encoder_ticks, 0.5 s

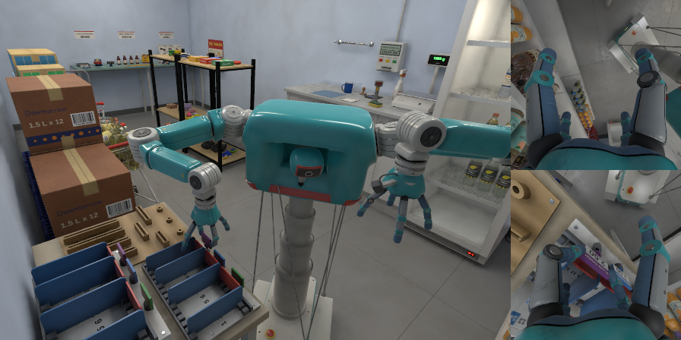R joints 65 61 -65 121 83 -91 16, 379 -236 896, -3 -4 -100, 55 83 -5, 45, tips 0 -28 122, 76 0 121, 0 30 122, -75 0 122. L joints 92 72 -64 116 -70 98 -24, 389 251 1091, 0 0 -100, 0 -100 0, 126, tips 0 73 123, 73 0 123, 0 -73 123, -73 0 123. Torso joints 432. Base. Camera 1020 93 1485, -86 -24 -45, -29 96 3
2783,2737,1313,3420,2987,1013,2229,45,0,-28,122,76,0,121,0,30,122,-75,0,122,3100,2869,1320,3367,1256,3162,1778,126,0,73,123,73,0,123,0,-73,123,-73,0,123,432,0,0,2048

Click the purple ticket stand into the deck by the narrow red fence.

2785,2731,1309,3412,2989,1007,2228,30,0,4,103,77,0,122,0,-16,88,-76,0,122,3099,2869,1320,3367,1256,3162,1778,126,0,73,123,73,0,123,0,-73,123,-73,0,123,432,0,0,2048
